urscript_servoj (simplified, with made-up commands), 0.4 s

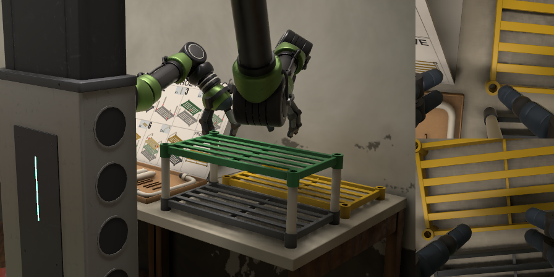R joints -24 24 85 33 -80 111, 614 66 185, 24 2 -97, 1 -100 -2, 51, tips 0 -22 145, 12 47 147, -12 47 147. L joints 10 11 95 44 -96 83, 587 225 141, 28 -2 -96, 0 -100 3, 53, tips 0 22 146, 12 -48 147, -12 -49 147. Torso joints 672. Base. Camera -778 -906 541, 73 64 -22, 66 -75 1
right: servoj([-0.4139, 0.4155, 1.4855, 0.5701, -1.3975, 1.9388])
right: rq_move(151)
right: set_thumb([0.000, -0.022, 0.145])
right: set_index([0.012, 0.047, 0.147])
right: set_middle([-0.012, 0.047, 0.147])
left: servoj([0.1783, 0.1947, 1.6652, 0.7659, -1.6798, 1.4528])
left: rq_move(148)
left: set_thumb([0.000, 0.022, 0.146])
left: set_index([0.012, -0.048, 0.147])
left: set_middle([-0.012, -0.049, 0.147])
set_torso([0.672])
set_base([0.000, 0.000, 0.0000])

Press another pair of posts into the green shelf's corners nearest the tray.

right: servoj([-0.4435, 0.4268, 1.4867, 0.5398, -1.3990, 1.9696])
right: rq_move(186)
right: set_index([0.012, 0.028, 0.146])
right: set_middle([-0.012, 0.028, 0.147])
left: servoj([0.1786, 0.1798, 1.7009, 0.7431, -1.6926, 1.4559])
left: rq_move(182)
left: set_thumb([0.000, 0.021, 0.146])
left: set_index([0.012, -0.030, 0.147])
left: set_middle([-0.012, -0.030, 0.147])
set_base([0.000, 0.000, 0.0002])
